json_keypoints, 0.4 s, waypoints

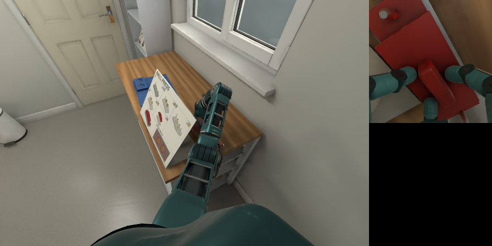R 372 -486 87, -8 -5 -100, -98 -18 9, 42, tips 0 -28 152, 25 14 153, -26 15 153. Base. Head -45 49. Camera 85 -55 688, 47 -47 -75, -70 -71 0
{"arm": {"points": [381.9, -479.9, 206.9, 402.4, -480.5, 84.7, 342.0, -491.9, 90.2], "thumb": [0.0, -28.1, 151.8], "index": [25.1, 14.5, 152.6], "middle": [-26.3, 15.2, 152.9]}, "base": [0.0, 0.0, 0.000], "head": [-0.782, 0.849]}

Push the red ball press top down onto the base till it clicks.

{"arm": {"points": [381.2, -478.8, 226.4, 403.6, -479.0, 104.0, 339.3, -491.2, 109.9], "thumb": [0.0, -33.4, 153.3], "index": [25.9, 15.1, 153.1], "middle": [-25.8, 15.2, 152.8]}, "base": [0.0, 0.0, 0.001], "head": [-0.780, 0.850]}
